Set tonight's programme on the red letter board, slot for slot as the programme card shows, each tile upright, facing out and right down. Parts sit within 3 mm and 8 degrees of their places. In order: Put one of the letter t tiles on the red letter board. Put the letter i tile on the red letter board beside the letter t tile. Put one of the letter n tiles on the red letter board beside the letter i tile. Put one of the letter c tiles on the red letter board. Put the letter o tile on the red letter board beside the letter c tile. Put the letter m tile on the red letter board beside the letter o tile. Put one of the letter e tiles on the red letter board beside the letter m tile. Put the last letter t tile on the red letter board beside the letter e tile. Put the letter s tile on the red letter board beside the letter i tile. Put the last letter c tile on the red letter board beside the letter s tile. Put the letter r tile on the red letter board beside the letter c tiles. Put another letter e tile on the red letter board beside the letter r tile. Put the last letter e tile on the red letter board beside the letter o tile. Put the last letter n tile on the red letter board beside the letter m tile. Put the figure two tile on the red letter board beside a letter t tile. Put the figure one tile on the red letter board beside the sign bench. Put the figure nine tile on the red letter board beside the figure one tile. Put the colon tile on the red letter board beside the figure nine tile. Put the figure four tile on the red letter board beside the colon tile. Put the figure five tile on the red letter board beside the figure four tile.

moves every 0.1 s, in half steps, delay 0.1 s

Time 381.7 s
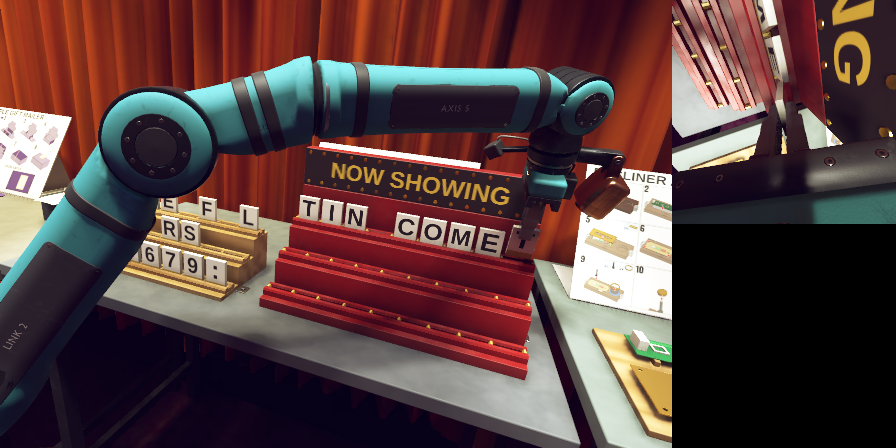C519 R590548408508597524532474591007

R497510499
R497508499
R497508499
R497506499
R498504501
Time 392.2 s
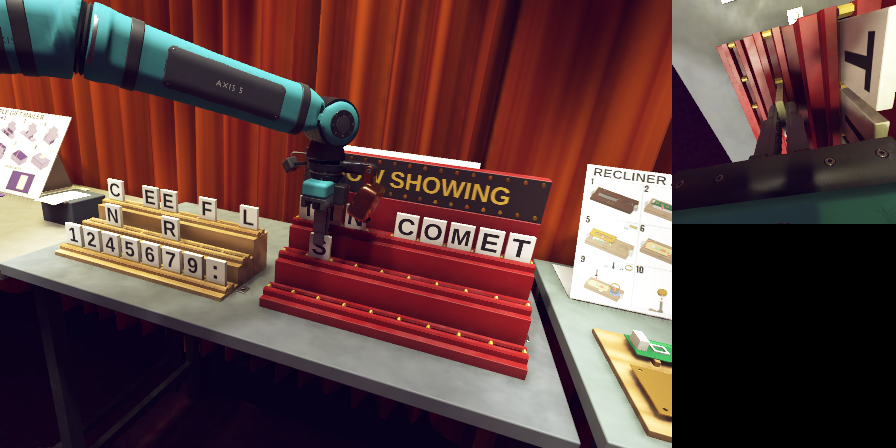C519 R499566427500600500532500595007

hold
hold
R497490499
R497478499
R491462503
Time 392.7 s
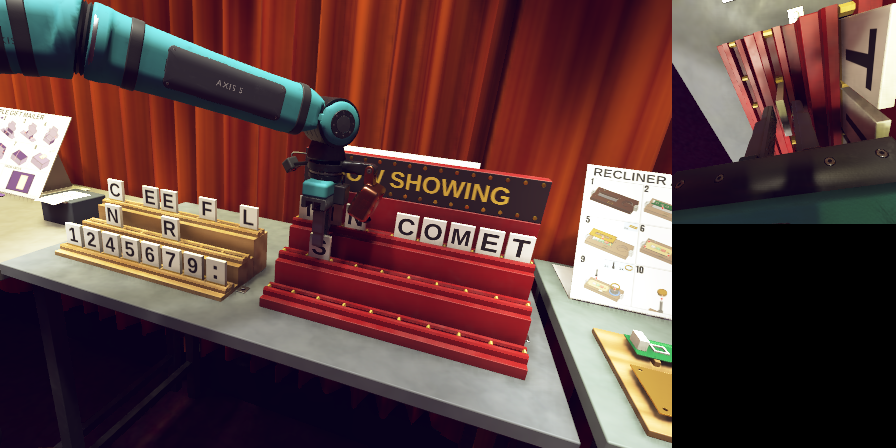C519 R499566426500600500532500595020

R477450508
R451448519
R422456531
R396470542
R383480546
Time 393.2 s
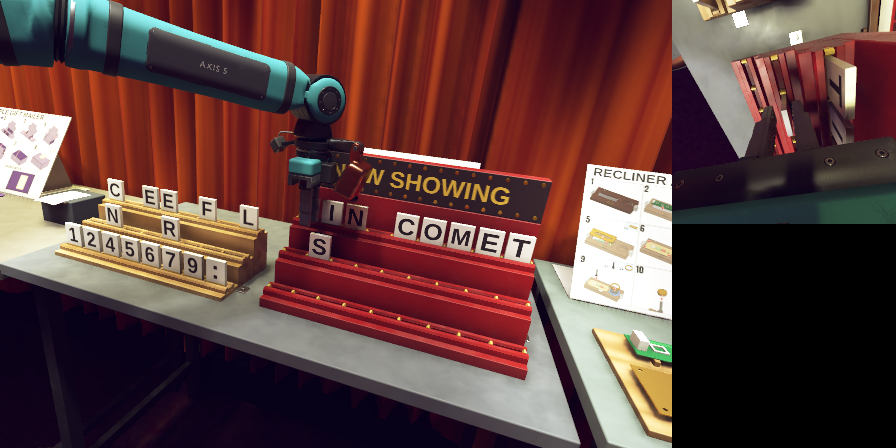C519 R490557430500600500532500595020

R377486548
R376490551
R376492551
R376494551
R376492551
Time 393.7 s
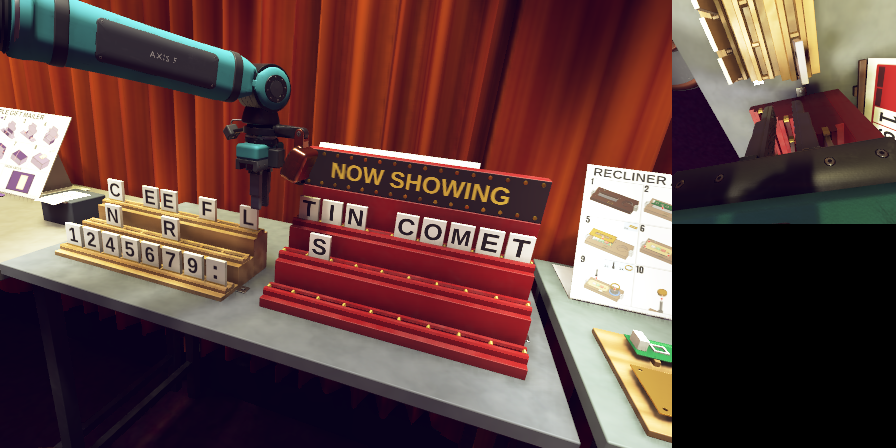C519 R464555442500600499532501595020

R375492549
R375492549
R376492551
R376494551
R376492551
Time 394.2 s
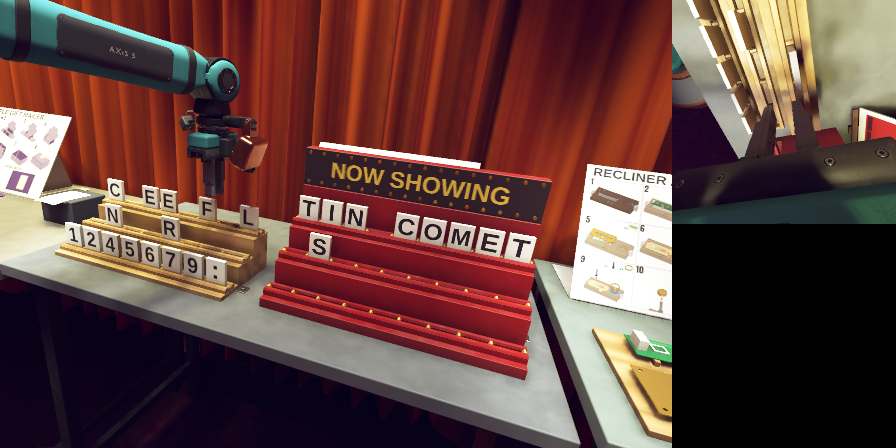C519 R437553453501600499532500595020

R376492551
R376492551
R376494551
R376494551
R376494551
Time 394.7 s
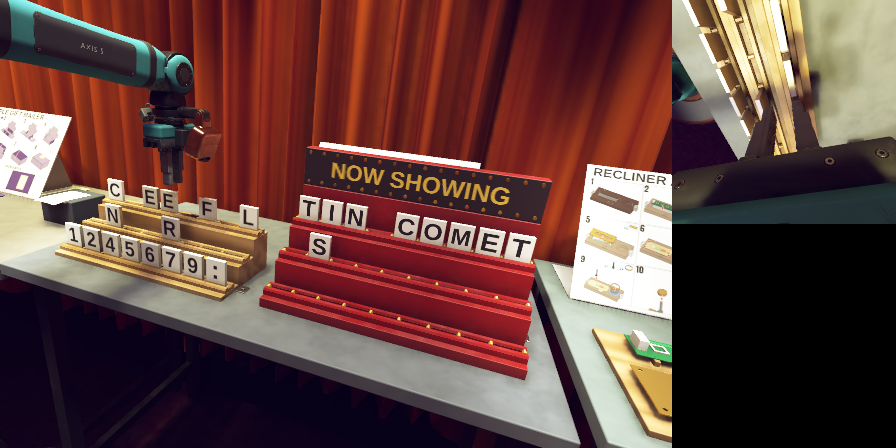C519 R410552464501600499532500595020

R376494551
R376496551
R376498551
R381504549
R391514546
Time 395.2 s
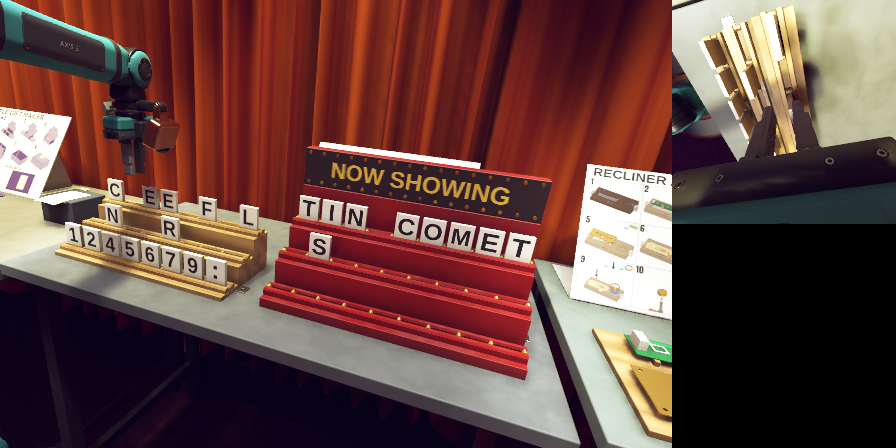C519 R383551476501600499532500595020

R415532535
R448548522
R476552510
R492544503
R498528501
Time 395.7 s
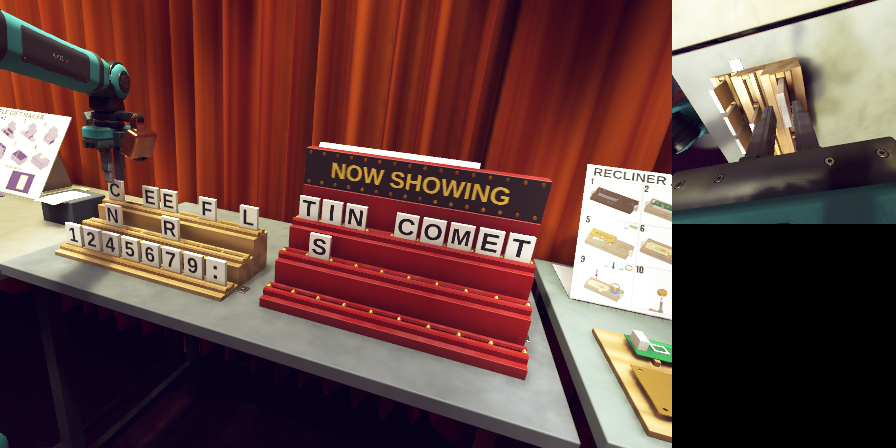C519 R369560482500600499532500595020

hold
hold
R499498498
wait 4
R501498497
R503498497
hold
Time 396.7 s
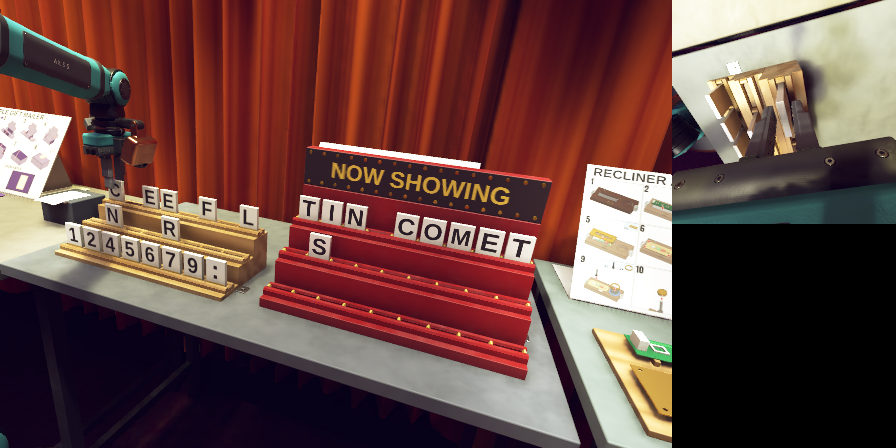C519 R369563482500600500532500595020

hold
hold
R499498498502500499480
hold
hold
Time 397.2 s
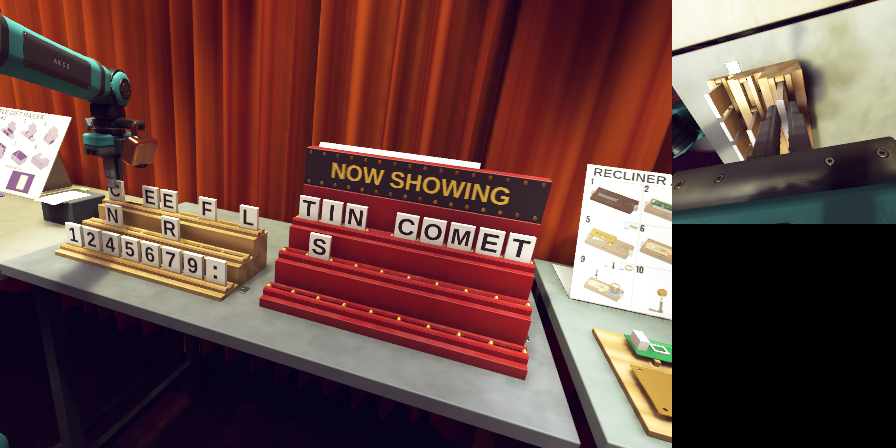C519 R370563482500600500532500595008

hold
R500496500
R500486500
R501468497
R507440496
R516416490
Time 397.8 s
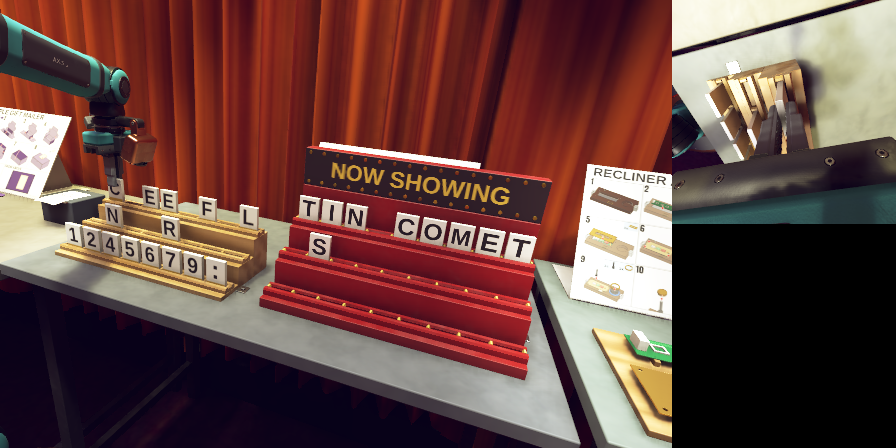C519 R370561482500600500532499595007

R544410481
R575420466
R603440454
R618458449
R625474447
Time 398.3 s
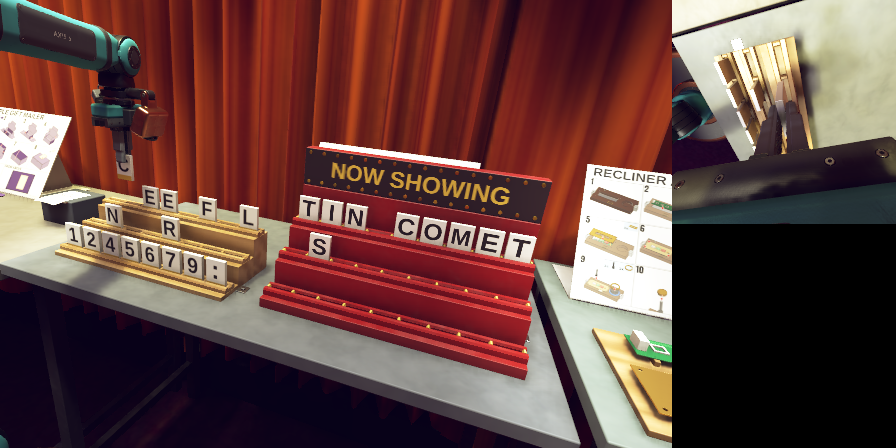C519 R381544477500600501532500595007

R627484446
R627488444
R627490444
R629490443
R629490445
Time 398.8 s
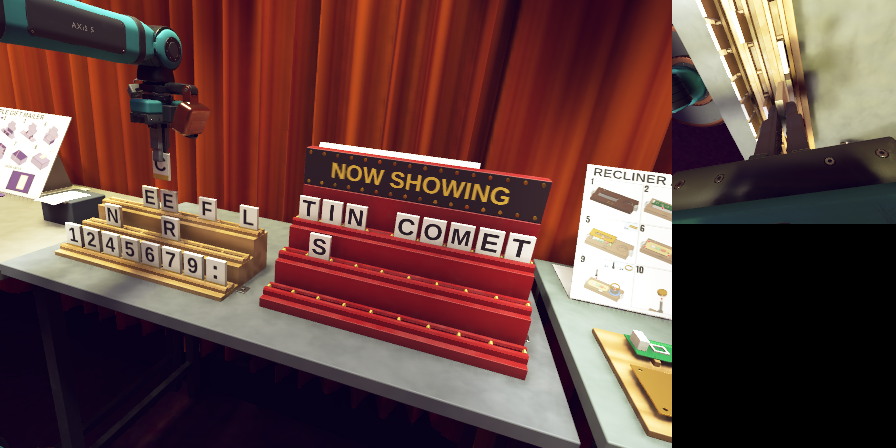C519 R408540466499600501532499595007

R629490445
R627490444
R629490443
R629490443
R629490445
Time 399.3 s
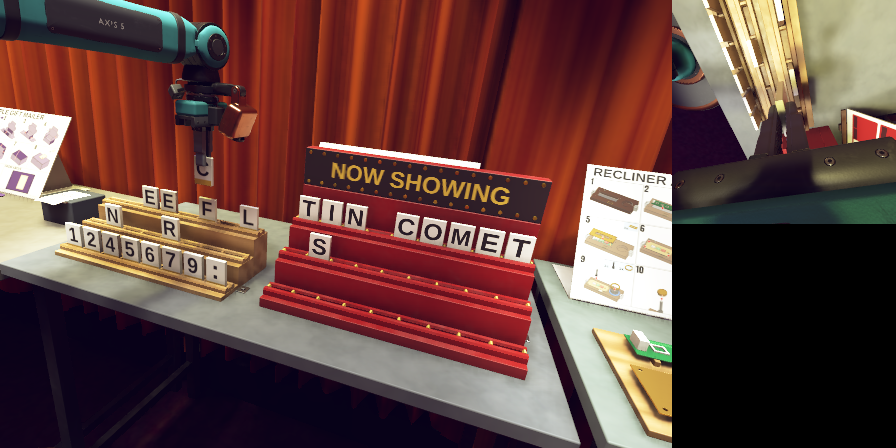C519 R436538454499600501532499595007

R627490446
R627490444
R627490444
R627490444
R627490444
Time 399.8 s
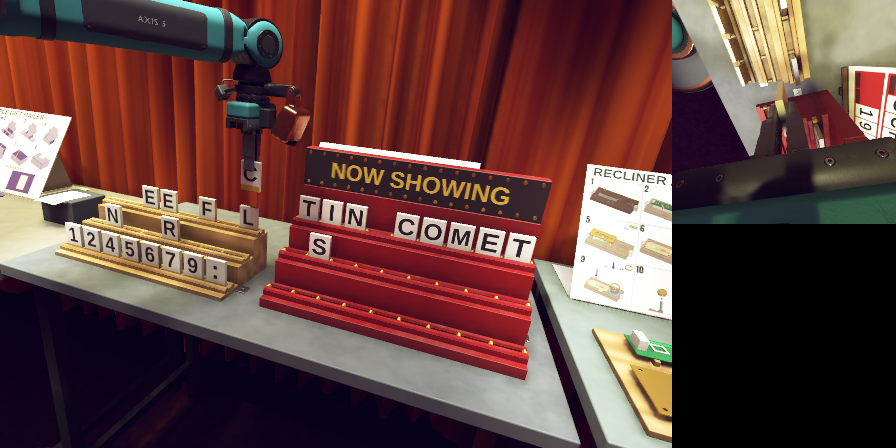C519 R464536442499600501532499595007

R627490444
R627490444
R627496444
R625506447
R618526449
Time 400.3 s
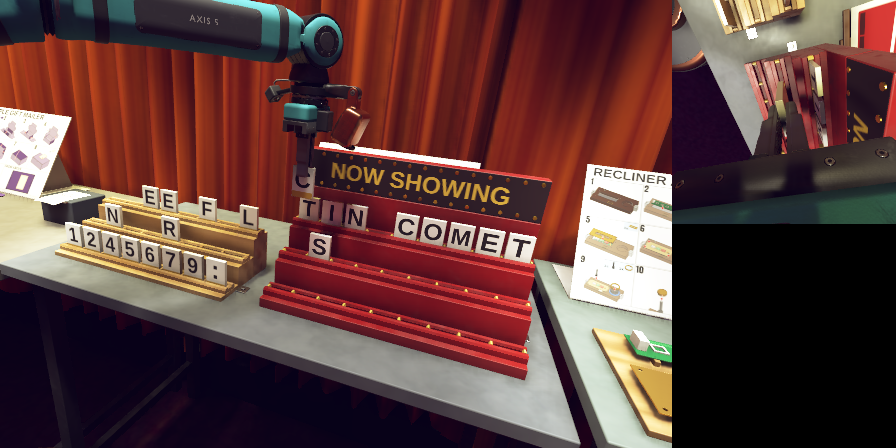C519 R492534431499600501532499595007

R603546456
R569576468
R538598481
R514602491
R503590497
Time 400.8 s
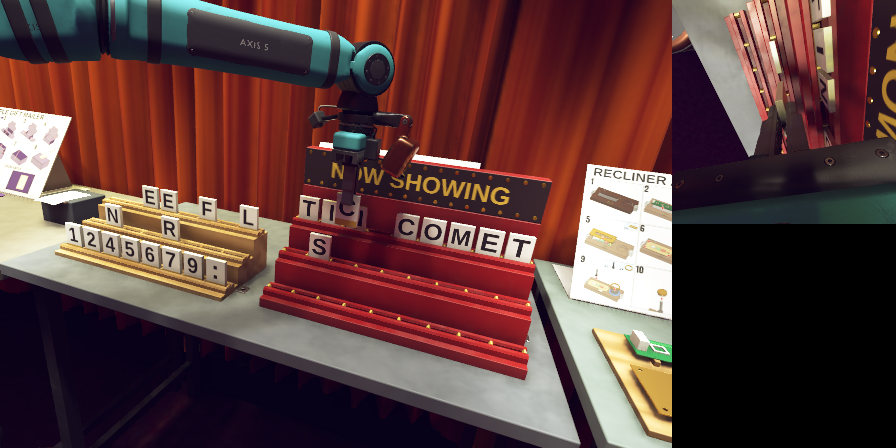C519 R512546422500600501532500595007

R499566498
R497542499
R497522499
hold
hold
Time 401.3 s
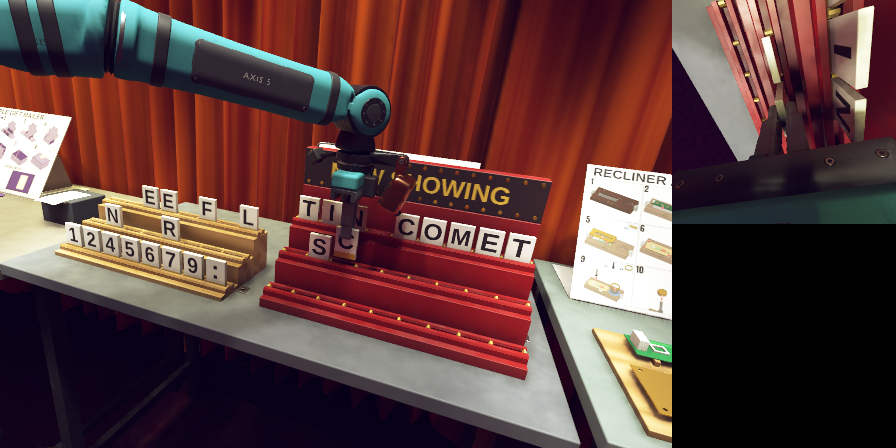C519 R512561422500600500532500595007

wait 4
R497496499
hold
hold
R497498499
R497504499
R497508499
R497510497
